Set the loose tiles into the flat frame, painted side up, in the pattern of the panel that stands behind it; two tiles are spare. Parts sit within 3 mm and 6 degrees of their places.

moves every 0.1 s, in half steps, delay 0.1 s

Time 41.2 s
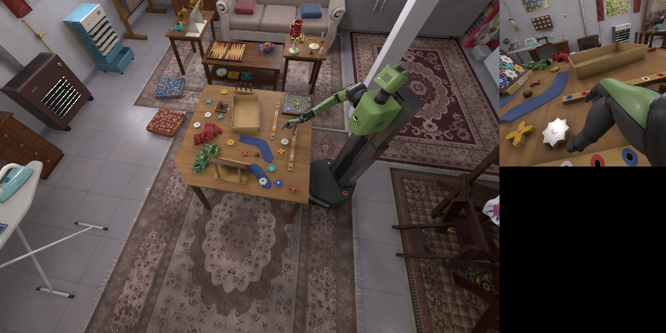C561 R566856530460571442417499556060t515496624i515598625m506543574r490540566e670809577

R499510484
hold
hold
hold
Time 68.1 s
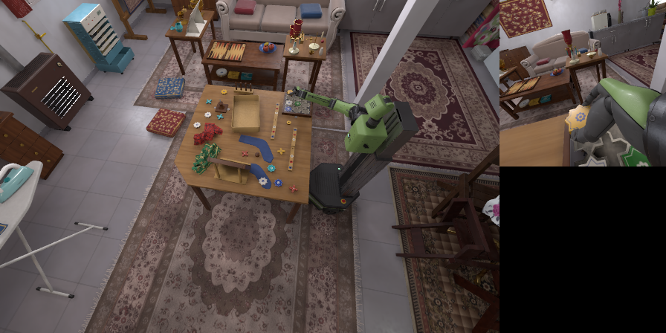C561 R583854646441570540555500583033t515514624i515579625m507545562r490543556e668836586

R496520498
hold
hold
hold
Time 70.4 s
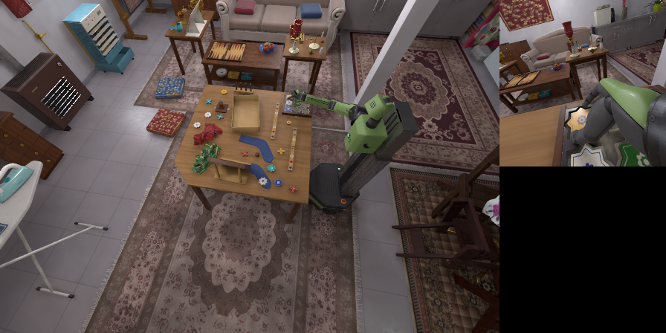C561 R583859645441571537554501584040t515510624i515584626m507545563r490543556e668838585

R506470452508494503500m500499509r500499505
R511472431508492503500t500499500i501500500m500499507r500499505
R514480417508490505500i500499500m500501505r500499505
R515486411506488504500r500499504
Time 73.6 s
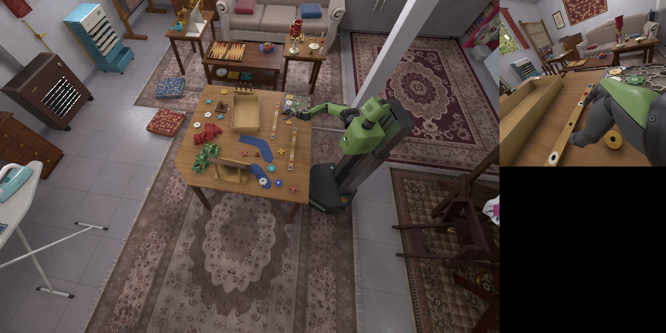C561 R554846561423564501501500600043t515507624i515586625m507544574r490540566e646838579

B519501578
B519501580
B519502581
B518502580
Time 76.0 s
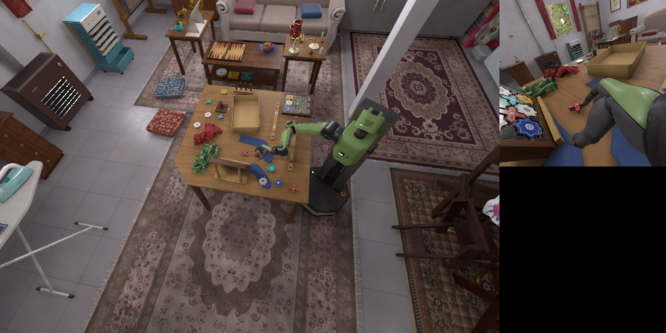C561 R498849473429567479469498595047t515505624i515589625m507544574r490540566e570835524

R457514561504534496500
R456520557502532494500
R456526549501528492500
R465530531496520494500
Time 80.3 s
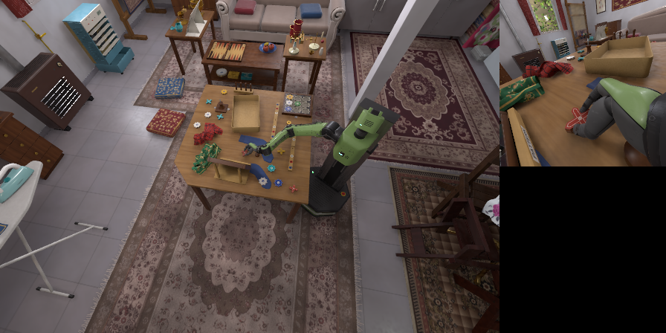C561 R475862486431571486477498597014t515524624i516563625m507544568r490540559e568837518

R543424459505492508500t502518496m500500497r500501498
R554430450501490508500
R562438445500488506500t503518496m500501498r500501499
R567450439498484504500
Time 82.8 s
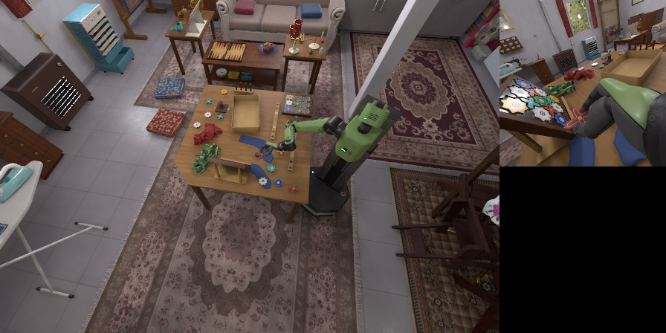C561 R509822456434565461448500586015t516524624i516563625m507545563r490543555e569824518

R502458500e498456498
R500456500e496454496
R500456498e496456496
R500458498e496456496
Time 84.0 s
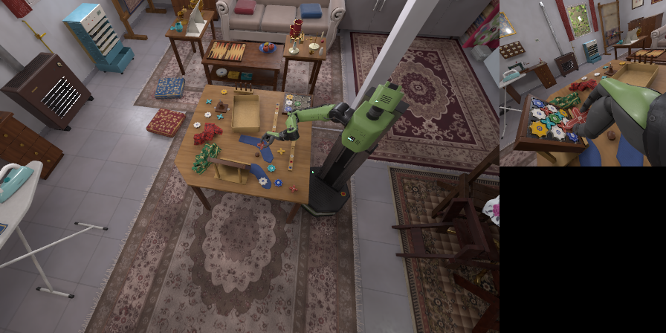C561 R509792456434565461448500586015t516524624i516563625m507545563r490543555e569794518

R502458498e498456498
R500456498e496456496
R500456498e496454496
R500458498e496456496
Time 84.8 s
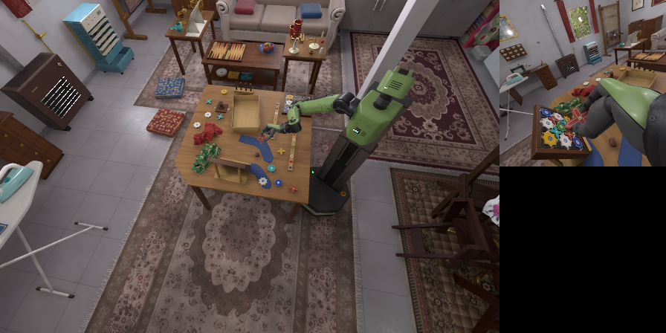C561 R509774456435565460448500586014t516525624i515564625m507545563r490543555e570774519

R500492498
hold
hold
hold
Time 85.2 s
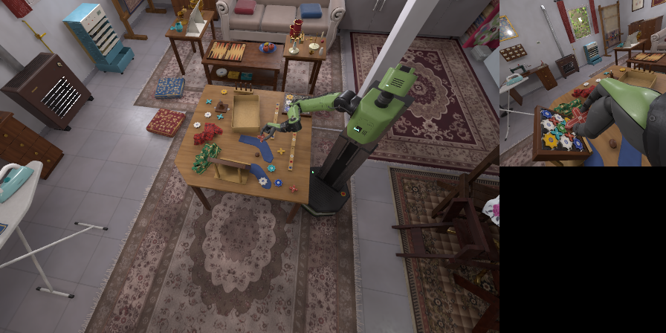C561 R508773457435565461448500586014t516525624i515564625m507545563r490543555e570773519

hold
B497500496
B490500486
B481500471
R506500504 B472501456
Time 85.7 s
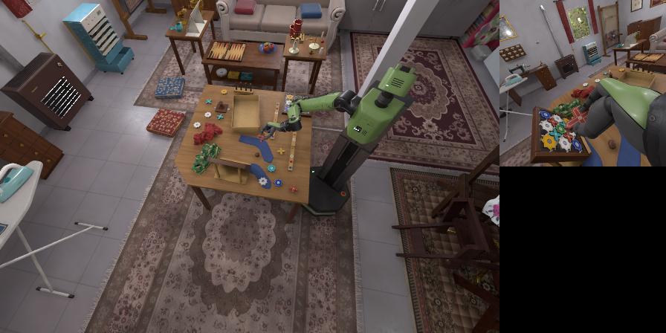C561 R510773462434565463451500587014t516525624i515564625m507545563r490543555e575773526

B464502444
B457502436
R506500500 B453503431
B451503427
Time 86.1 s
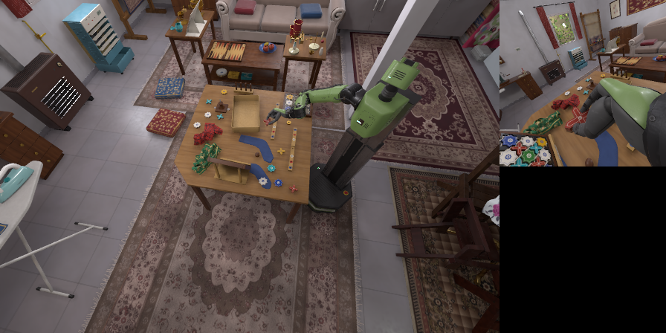C561 R525773501428565474466500594014t516525624i515564625m507545563r490543555e602773554

B451503426
B453503430
B457503435
B463502444
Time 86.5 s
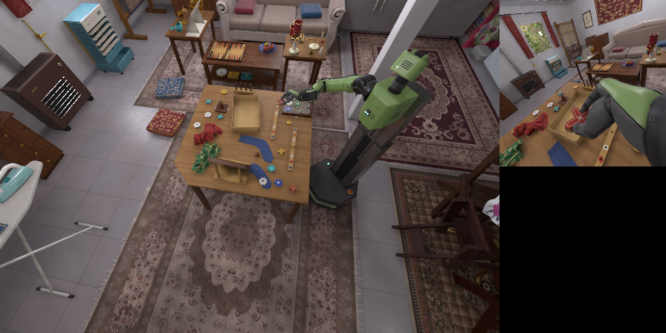C561 R553773545424564491488500599014t516525624i515564625m507545563r490543555e638773579

B470502456
R494504494 B478501468
B488501483
hold
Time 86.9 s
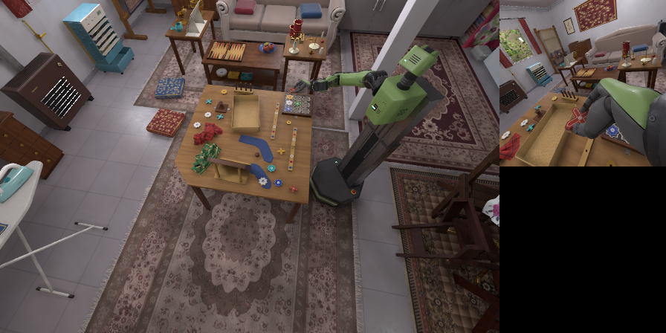C561 R572773566423564499499500600014t516525624i515564625m507545562r490543555e656773588

R492504493
hold
hold
hold
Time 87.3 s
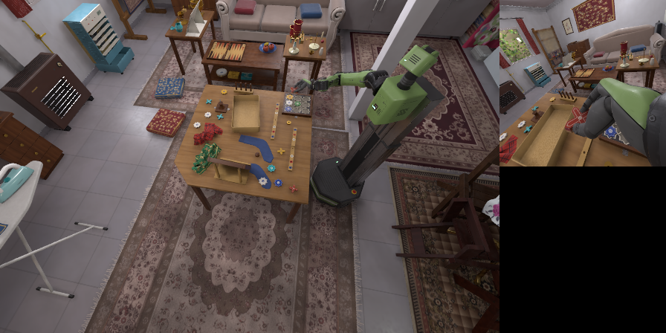C561 R572773566424565500500500600014t516525624i515564625m507545563r490543555e657773588

hold
hold
hold
R484518503500496498500 B500500500
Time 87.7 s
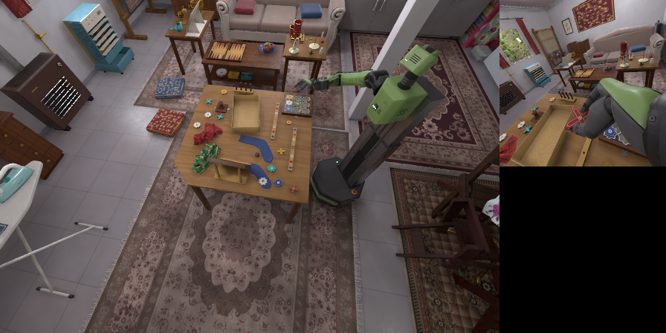C561 R573773567424565500500500600014t516525624i515564625m507545562r490543555e657773588

R469536510502492498500
R456558519502488498500
R448572526502486496500
R449582532502484496500
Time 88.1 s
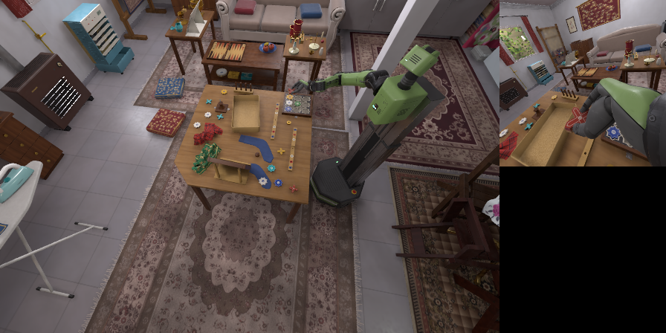C561 R565781570425566496493499600014t516525624i515564625m507545562r490543555e660774589

R457588537502484496500
R467590542502484498500
R477592544502484498500
R486594547502482496500
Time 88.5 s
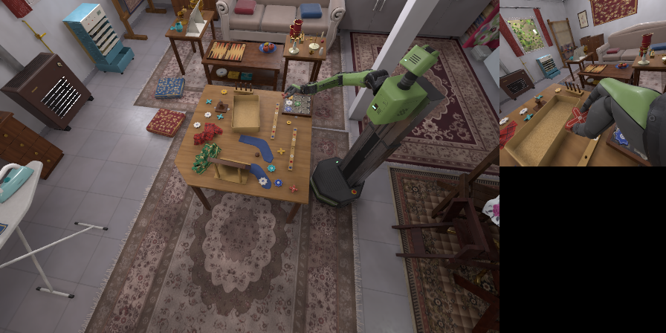C561 R557797577427568489483498599014t516525624i515564625m507545562r490543555e663774590

R494594548502482496500
R502592550500484496500
R512590553500484496500t501517495
R524588554500484496500
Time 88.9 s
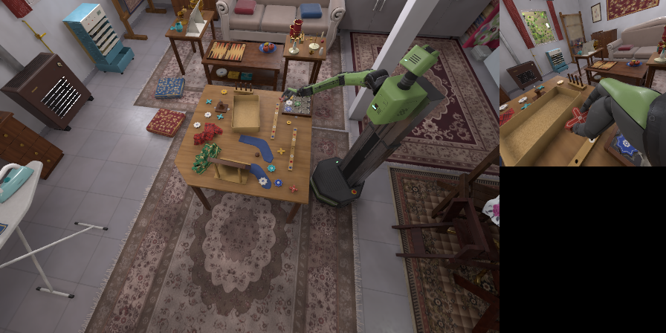C561 R556818589432570480469497595014t516525624i515564625m507545562r490543555e668775591

R532584553500484496500
R538580553500486496500
R544576554500486496500
R552572552500486496500
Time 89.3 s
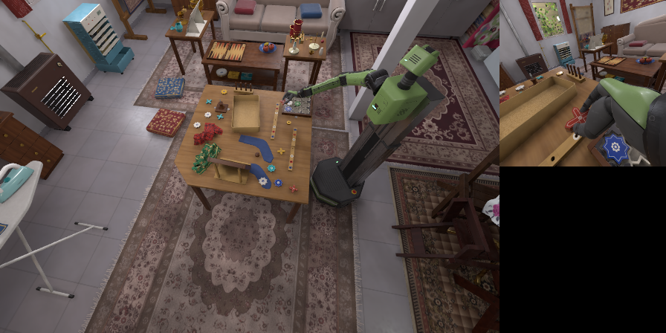C561 R563836601437572472458498591014t516525624i515564625m507545562r490543555e672776591

R560568551498486496500
R565564547498486498500
R567558543500486498500
R560548535500488498500
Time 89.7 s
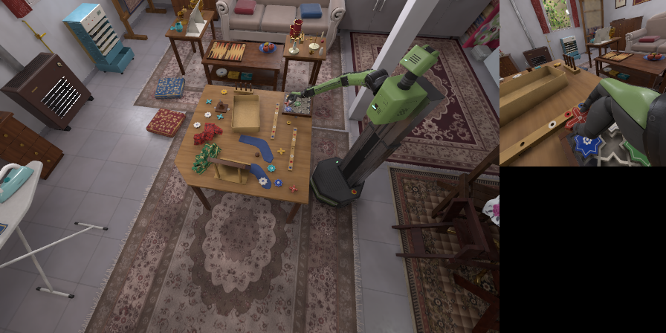C561 R576850611442573465449500586014t516525624i515564625m507545562r490543555e677777591

R548536526500490498500
R535526515500494498500
R523520508500496498500
R512512503
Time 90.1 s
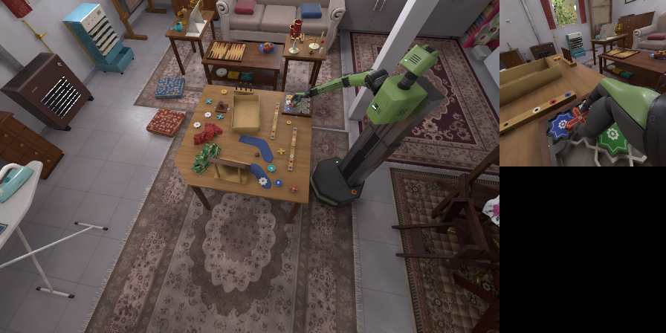C561 R586857616445574461443501582014t516525624i515564625m507545562r490543555e679778590

hold
hold
hold
R496514502
R496524502502502502500
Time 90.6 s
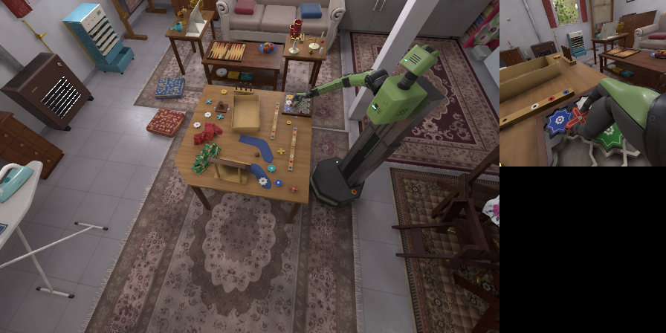C561 R587858616446574461443501582014t516525624i515564625m507545562r490543555e679779590

R496524500
R496516500500502500500
R498510502500502500500
hold
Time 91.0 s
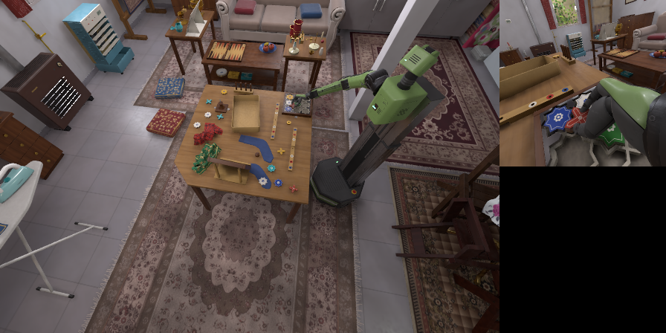C561 R587861616444574463444500583014t516525624i515564625m507545562r490543555e677782587

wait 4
R498504502
hold
hold
hold
Rt500509498i501491498
R498502502t500501500i500500501
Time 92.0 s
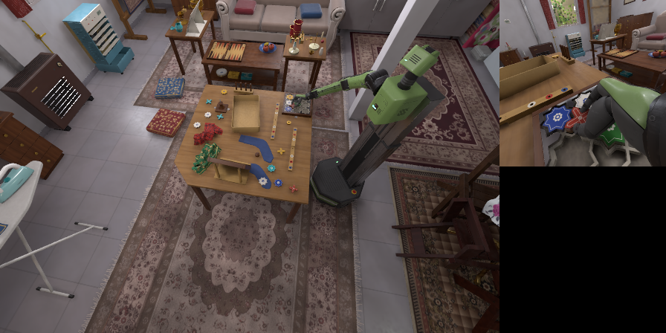C561 R587862616444574463444500583014t516525624i515564625m507545562r490543555e677782587

Rt500499500i500502500
R498500502t500498500i500503500
R498496502t501497500i500505500
R498488500500496500500t500495500i500510500m500500502r500499503
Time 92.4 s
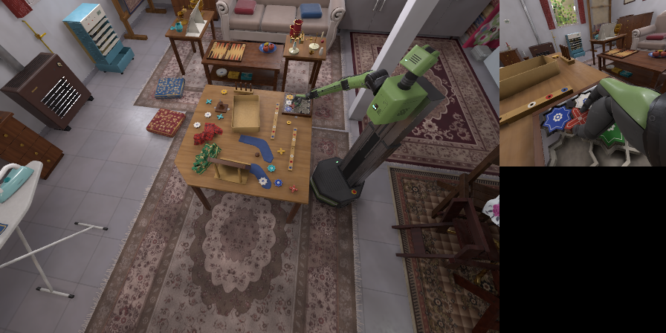C561 R587861616444574463444500583018t515522624i515565626m507545562r490543555e677781587

R503474488498486502500t500496500m500498507r500498506
R508464473496474504500t499500500i500505500m499499508r500497507
R515468457494468506500i500501500m499499507r500498506
R518474447492466505500m500500505r500500505
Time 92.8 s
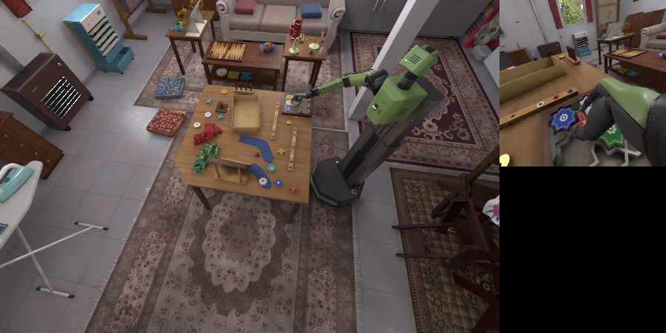C561 R589855612448572454434500575025t515519624i515574626m506543570r490540562e681775593

R521478439492464505500
R523480438491464507500m500500502r500500502
R521482441491468507500
R518484449494472506500
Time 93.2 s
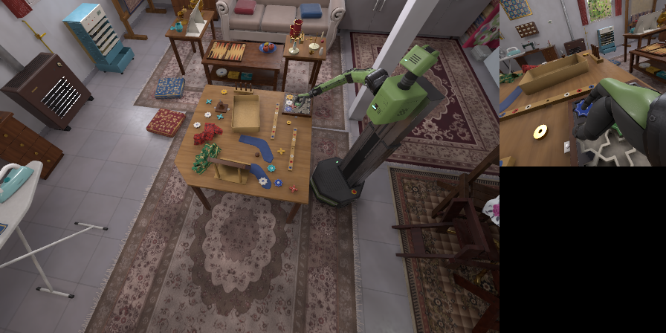C561 R594849598459567438417501556024t515520624i515574626m506543573r490540566e685770596

R508490471496484504500
R501500492498494502500
R498504500
hold
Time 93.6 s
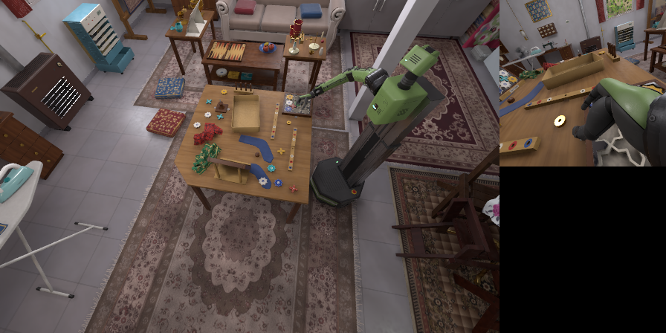C561 R596846592464565433412500547024t515520624i515574626m506543574r490540566e685769597

hold
B503500506
B508500515
B513500527
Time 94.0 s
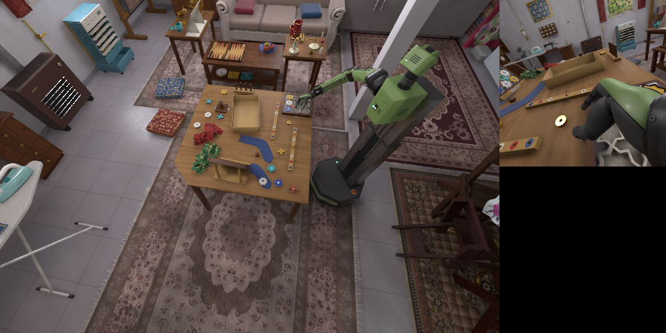C561 R594846590465564432411500545024t515520624i515574626m506543574r490540566e682769596

R490508497 B519501538
R492506497 B524501548
B528501555
R496506498 B531502562
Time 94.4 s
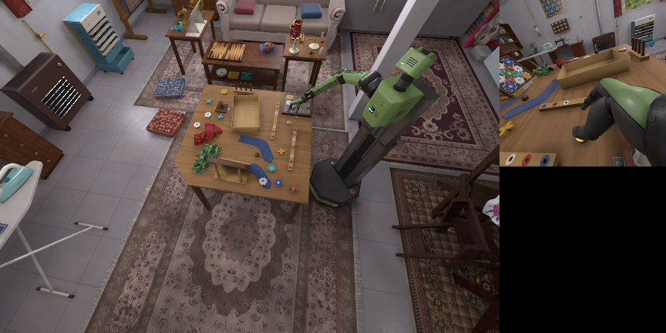C561 R571846569475564428406500533024t515520624i515574626m506543574r490540566e658769588

B535502570
B537502574
R494506498 B539503577
R496504498 B540503580
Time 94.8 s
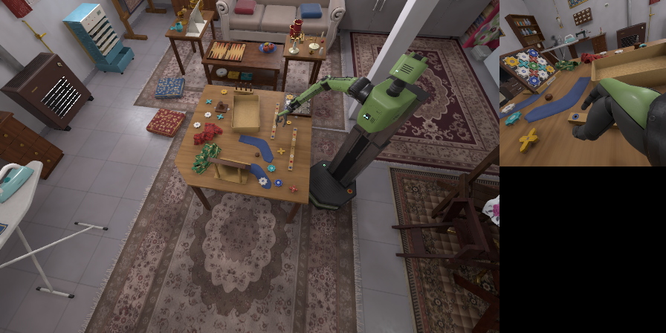C561 R542847530492564424401500511024t515520624i515574626m506543574r490540566e623769568

B540503579
Rm500500501 B538503577
B537503574
B535503569
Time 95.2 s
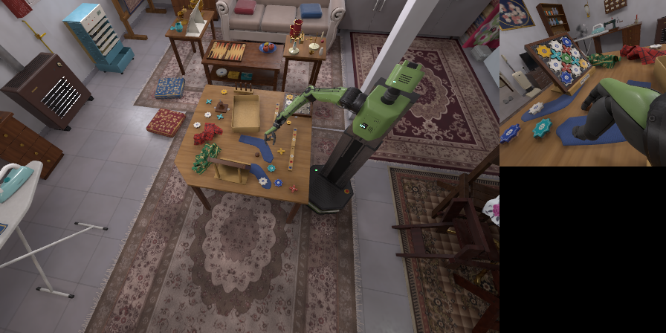C561 R522846482510564424401500487024t515520624i515574626m506543574r490540566e592769538

B531502561
B527502554
B524502546
R498504502 B519501537
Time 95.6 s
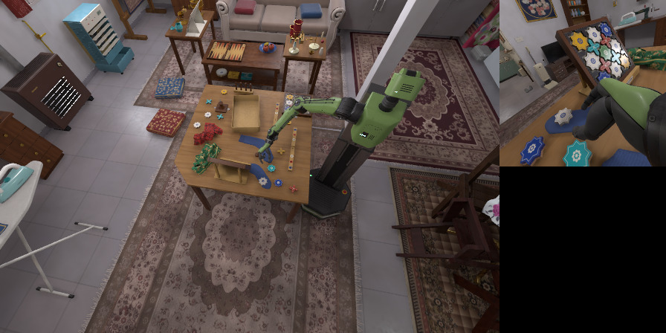C561 R514846445523564427404500471024t515520624i515574626m506543574r490540566e573769512

B513501525
R498506504 B508501516
hold
R498506502
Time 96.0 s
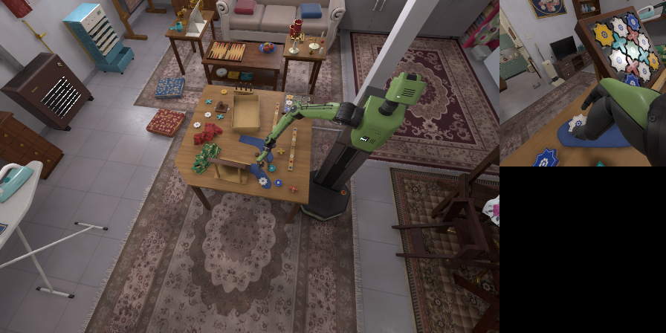C561 R513847435526565428406500466024t515520624i515574626m506543574r490540566e569769504

hold
hold
hold
R492518493504506500500t500494500i500505500 B500500500
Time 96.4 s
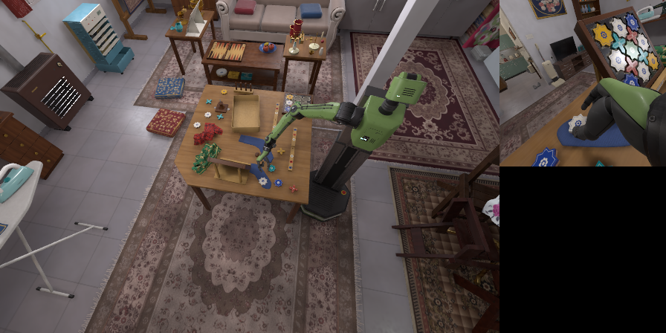C561 R513847435526564428406500466024t515520624i515574626m506543574r490540566e569769504

R490532493506514502500t500486500i500514500
R487542491508520503500t500478500i500521500
R485546489510522503500t500481500i500518500
R489540487510520503500
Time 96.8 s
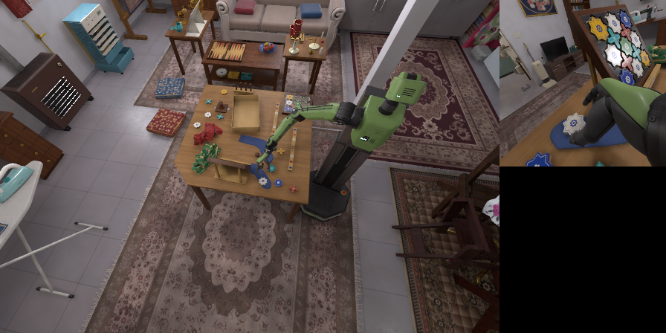C561 R510854434515569429402500479054t515500625i515594626m506543574r490540566e572775502

R493530489506514500500
R496518494504508500500
hold
hold
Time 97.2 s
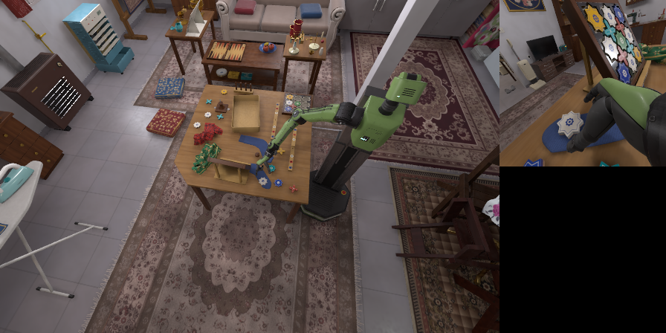C561 R510857432510571431401500486060t515495624i515598626m506543574r490540566e574778500

hold
R496504498
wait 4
R500514478500506500500t500505500i500496500
R501524458500512500500
R500532452500514500500
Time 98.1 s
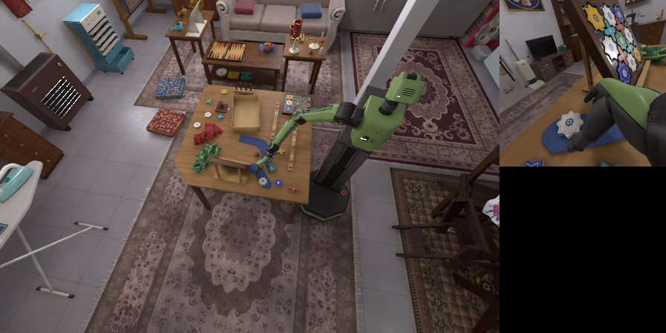C561 R510858431509571430401500487058t515497625i515597626m506543574r490540566e575779499

R499538458500514500500t500504500i500497500
R498538474500510500500t500504500
R499530488500506500500t500504500i500497500
R498520496t500504500i500497500
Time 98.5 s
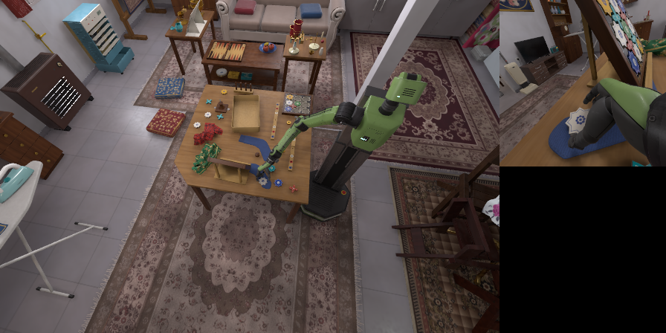C561 R510866422502571430400500497049t515503625i515592626m506543574r490540566e579788490

R498512498t500504500
Rt500504500i500497500
Rt500504500
Rt500504500i500497500
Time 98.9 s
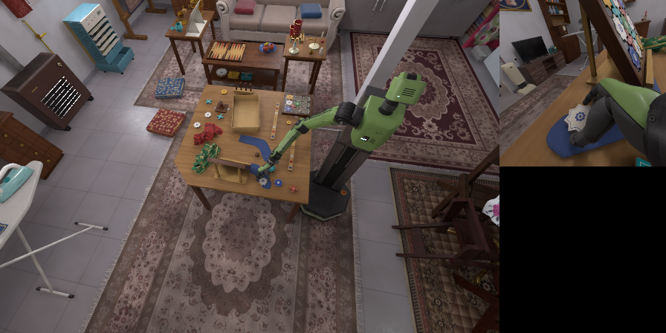C561 R510867422502571430400500498043t515508625i515588626m506543574r490540566e580789489

Ri500497500
Rt500503500
Rt500503500i500497500
Rt500503500i500497500
Rt500503500
Rt500503500i500497500
Rt500498500i500496500
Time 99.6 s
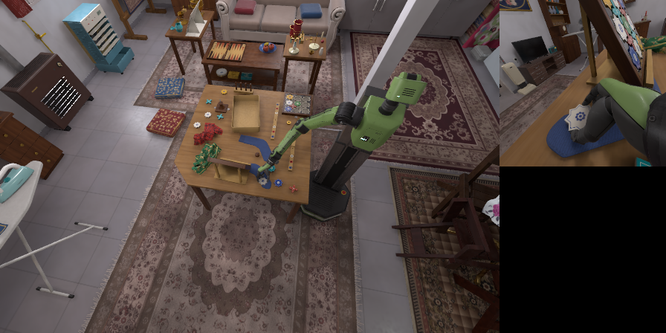C561 R510867422502571430400500498035t515513625i515583626m506543574r490540566e580789489

Rt500499500i500501500
Rt500506499i500495499m500500499r500500499
R498502500t501514498i501488498m500500497r500500497
R498494500t501518498i501483498
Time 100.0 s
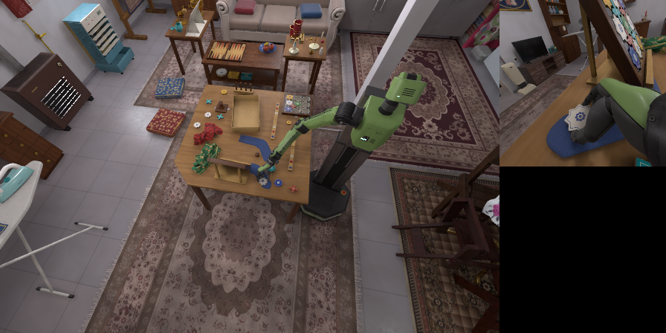C561 R510867422502571430400500498033t515514624i515581625m506543574r490540566e580789489

R498480500500498500500m500500497r500500497
R498464504496492500500t502518497i502482497m500500497r500500497
R497452508492486501500m500500497r500500497
R494444520492478501500m500500497r500500497
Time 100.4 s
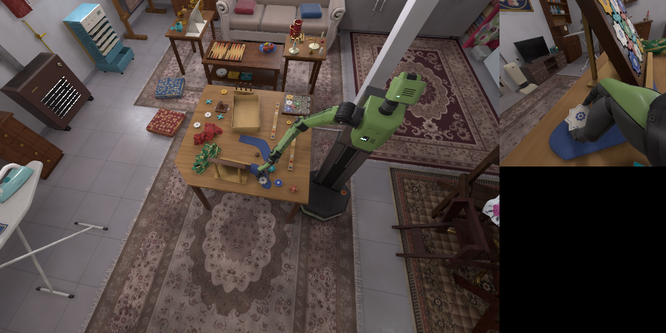C561 R510863423503570429400500495031t515515624i515580625m506543570r490540562e578786493

R494440530490474501500m500500497r500500497
R494448530492476497500
R494460524494480496500m500500497r500501498
R497478512496488498500
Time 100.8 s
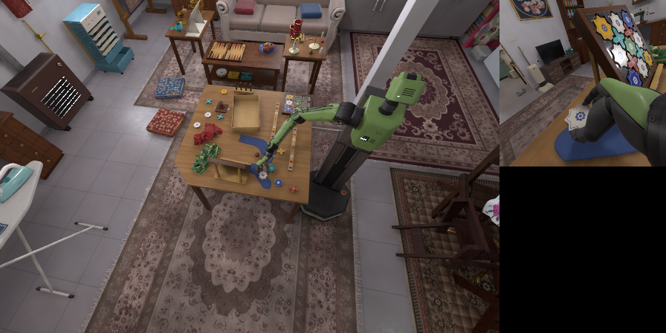C561 R509849429517566427403500477031t515515624i516580625m506543567r490540558e570772502

hold
Rm500501498r500501499
hold
hold
Rm500501499r499501499
